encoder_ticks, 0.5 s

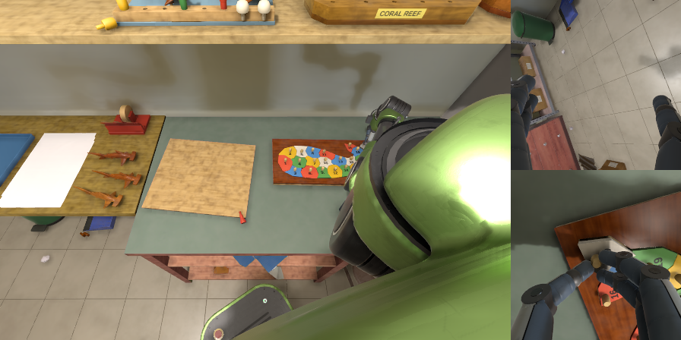R joints 63 39 54 13 -58 156, 398 -810 55, -6 2 -100, -73 68 5, 3, tips 0 -11 146, 12 12 147, -12 7 146. L joints 85 -12 113 0 -108 -64, 189 525 3, 59 14 -80, -72 -36 -60, 126, tips 0 75 145, 12 -74 147, -12 -74 147. Torso joints 625. Base. Head -32 56. Camera 92 -39 819, 47 -30 -83, -53 -85 0
2765,2496,2661,2196,1384,3822,3,0,-11,146,12,12,147,-12,7,146,3015,1910,3337,2049,815,1324,126,0,75,145,12,-74,147,-12,-74,147,625,0,0,2048,1685,2685

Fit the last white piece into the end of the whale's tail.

2765,2499,2630,2203,1410,3809,0,0,-8,144,12,8,146,-12,8,146,3015,1910,3337,2049,815,1324,126,0,75,145,12,-74,147,-12,-74,147,625,0,0,2048,1685,2685
